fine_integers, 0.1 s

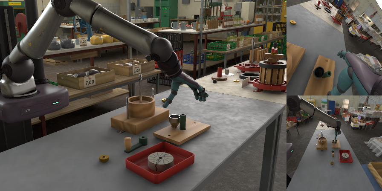R 612 317 113, -1 0 -100, 30 95 0, 96, tips 15 -32 111, 21 124 111, 4 126 112, -13 126 109, -29 121 88. Base. Camera 1155 -554 446, -62 74 -28, 77 64 -1
61216,31713,11297,-4716,-30924,35,9600,1486,-3178,11125,2137,12441,11116,400,12591,11228,-1260,12607,10880,-2945,12119,8809,0,0,0

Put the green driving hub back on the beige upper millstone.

61649,31797,9695,-4526,-31075,-19,9600,1499,-3206,11107,2134,12431,11123,406,12608,11221,-1250,12633,10910,-2886,12092,8784,-12,-7,-1
